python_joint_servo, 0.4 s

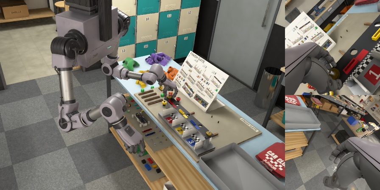R joints 9 18 125 16 -96 10, 481 -331 324, 0 0 -100, 100 0 0, 43, tips 15 18 124, 23 76 125, 5 76 125, -11 40 65, -27 38 59. L joints -19 2 118 -24 -72 46, 350 348 162, 0 -1 -100, -73 -68 0, 33, tips 16 -22 124, 23 -71 125, 5 -71 125, -11 -40 63, -27 -38 57. Torso joints 783. Base. Camera 907 -1070 1203, -39 73 -57, 87 50 4
right.servo_j([0.165, 0.317, 2.174, 0.279, -1.670, 0.178])
right.gripper.move(0.043)
right.move_thumb(0.015, 0.018, 0.124)
right.move_index(0.023, 0.076, 0.125)
right.move_middle(0.005, 0.076, 0.125)
right.move_ring(-0.011, 0.040, 0.065)
right.move_little(-0.027, 0.038, 0.059)
left.servo_j([-0.335, 0.044, 2.065, -0.410, -1.263, 0.810])
left.gripper.move(0.033)
left.move_thumb(0.016, -0.022, 0.124)
left.move_index(0.023, -0.071, 0.125)
left.move_middle(0.005, -0.071, 0.125)
left.move_ring(-0.011, -0.040, 0.063)
left.move_little(-0.027, -0.038, 0.057)
torso.move(0.783)
base.move(0.000, 0.000, 0.000)

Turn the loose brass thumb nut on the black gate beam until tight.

right.gripper.move(0.042)
right.move_ring(-0.012, 0.040, 0.065)
left.servo_j([-0.333, 0.041, 2.063, -0.417, -1.265, 0.809])
left.gripper.move(0.026)
left.move_thumb(0.015, -0.027, 0.124)
left.move_index(0.023, -0.065, 0.125)
left.move_middle(0.005, -0.066, 0.125)
left.move_ring(-0.011, -0.040, 0.066)
left.move_little(-0.027, -0.037, 0.059)
